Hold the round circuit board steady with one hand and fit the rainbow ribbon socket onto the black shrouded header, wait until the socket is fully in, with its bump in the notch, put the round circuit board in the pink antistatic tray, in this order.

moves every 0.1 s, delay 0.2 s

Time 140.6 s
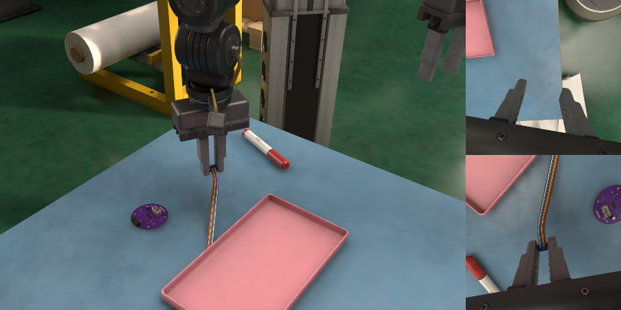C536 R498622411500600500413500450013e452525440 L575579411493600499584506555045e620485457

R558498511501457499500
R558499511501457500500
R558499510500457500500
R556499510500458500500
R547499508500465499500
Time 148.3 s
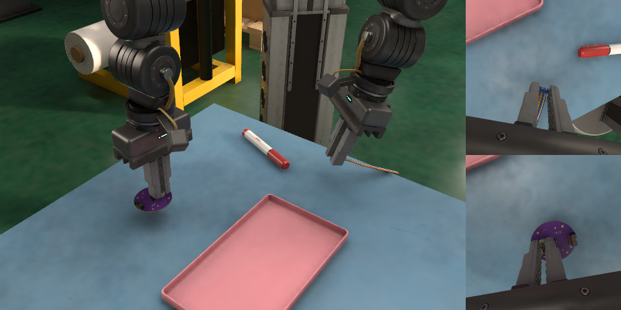C536 R474623400501600495435497424008e441523446 L544621418470595500467490594013e616532447

R546495513485462502500e504493498 L506490492522464510500
R546495514485462503500e509494495 L506490493524464509500
R546495514484463505500e514497492 L506490493525465509500
R546495513484463507500e520498489 L505490492527467508500
R546496514483463509500e525499487 L506490491528468507500
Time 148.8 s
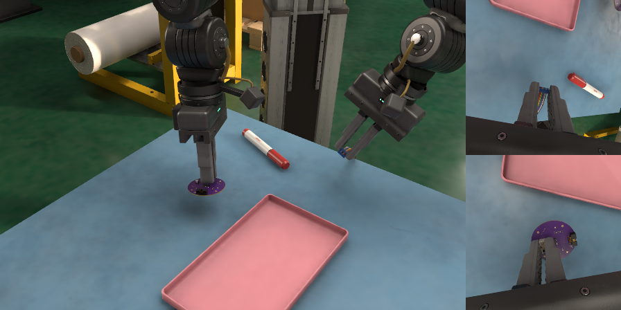C536 R495621405507596474491475404007e444521444 L547615414451587509425453547013e627540448

R545496513483465511500e528507486 L505490492529469506500
R545496514482466512500e531513485 L506491493531470505500
R545496513482467513500 L505490492532471505500
R542496512483469514500 L505490492533472504500
R537497511485474513500 L505490493532475503500
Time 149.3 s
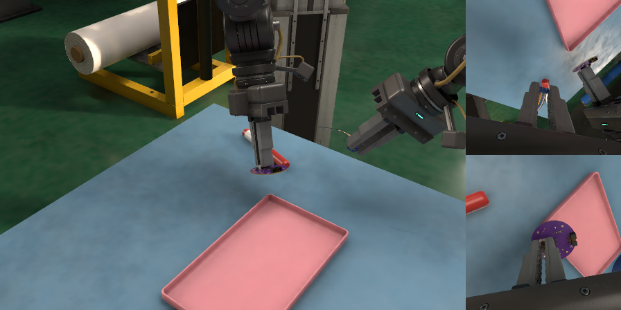C536 R518619412513587453552453429007e459524437 L550610410434573519425439475013e627546449

R528497508488481510500 L501494496526481502500
R517498505492488507500 L495499500517488501500
R507499503 L487505505
R502499502499498501500 L482509508
R500500500 L483509508
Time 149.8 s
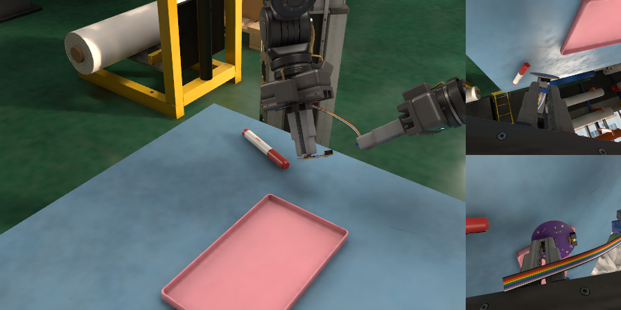C536 R532618416517579441580454461007e474525433 L551607408425562524443457430013e622547449

L487507506500500500500
L494504503
hold
hold
hold
